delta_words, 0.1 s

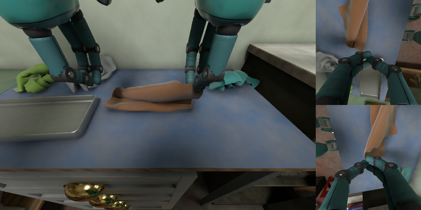R 71 101 178, 0 99 15, -1 -15 99, 0, tips 0 -9 146, 12 2 147, -12 1 147. L -126 104 183, 0 99 16, -1 16 -99, 0, tips 0 4 143, 12 -1 145, -12 -1 144. Base. Head 0 43. Camera 1048, 0 68 73, 100 0 0

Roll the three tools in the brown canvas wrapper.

R down 16 near 18 tipaway 2 tipleft 1t500526485i500482490m500481490 L down 16 near 17 tipaway 2t500502501i500497501m500496502
